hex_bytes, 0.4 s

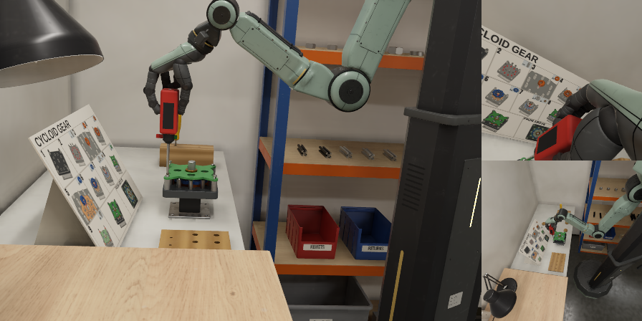R -164 195 1180, 1 100 0, -95 0 31, 35, tips 9 28 148, 31 78 149, 10 85 150, -13 51 68. Base. Camera 487, 2 26 97, 100 -7 0

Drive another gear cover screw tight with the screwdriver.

7FC8027E17FA7F1723D2182D77383D8048458167FD84182380080F7EE800800800
